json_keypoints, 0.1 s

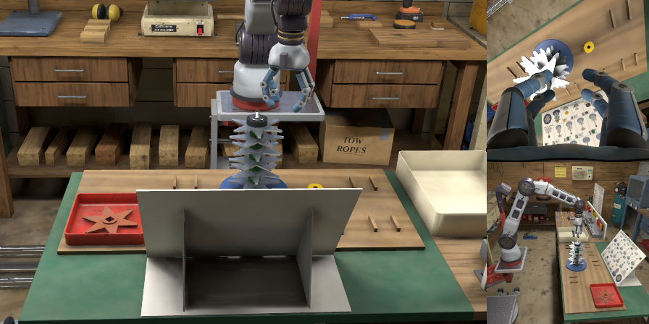R 816 21 273, 0 0 -100, 43 90 0, 45, tips 18 -31 147, 18 30 147, -18 30 147, -18 -31 147. Base. Camera 2215 -193 844, -88 7 -47, 7 100 3
{"arm": {"points": [815.4, 21.2, 392.6, 801.9, -7.9, 272.5, 830.0, 50.7, 272.8], "thumb": [18.4, -30.6, 147.0], "index": [18.4, 30.3, 146.8], "middle": [-18.4, 30.2, 146.7], "ring": [-18.4, -30.8, 146.5]}, "base": [0.0, 0.0, 0.000]}

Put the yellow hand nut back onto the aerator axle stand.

{"arm": {"points": [819.3, 67.4, 363.6, 804.3, 38.5, 243.5, 835.4, 96.7, 243.8], "thumb": [18.4, -30.8, 147.1], "index": [18.4, 30.8, 146.8], "middle": [-18.4, 30.2, 146.6], "ring": [-18.4, -31.4, 146.6]}}
